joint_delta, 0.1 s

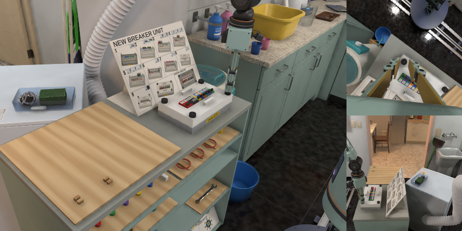R joints -4 29 128 0 23 156, 609 37 949, 1 0 -100, -47 88 0, 34. Torso joints 125. Base. Camera 84 1038 1511, 52 -65 -55, -75 -65 6

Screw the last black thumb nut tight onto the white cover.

R499466508499527501536 B500500500
